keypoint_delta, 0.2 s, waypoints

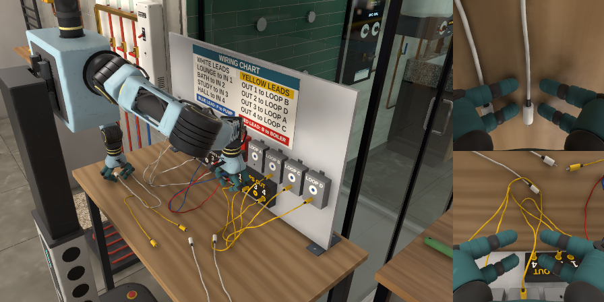R 25 680 976, 3 100 3, -62 -1 78, 25, tips 19 -20 109, 19 21 109, -19 20 109, -19 -20 109. L -457 891 1333, 1 100 -2, -82 0 -57, 23, tips 19 20 109, 19 -20 109, -19 -20 109, -19 20 109. Base. Camera 884, 0 49 87, 100 -1 0

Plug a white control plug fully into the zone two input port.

R500500500503500497497500504t500500500i500501500m500500500r500500500 L500503500496500497504499502t500500500i500499500m500499500r500500500 B500500500
